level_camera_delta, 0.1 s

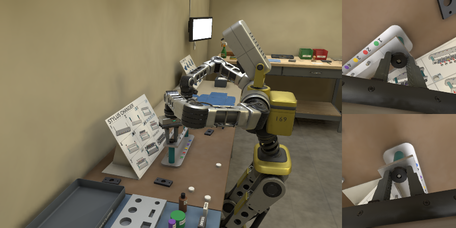R 88 577 1492, 0 100 0, 91 0 -42, 29. L 4 575 1194, 0 100 0, -91 0 -41, 30. Base. Camera 707, 0 35 94, 100 0 0

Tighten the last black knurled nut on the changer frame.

R500500500500500500515 L500500500500500500514 B500500500
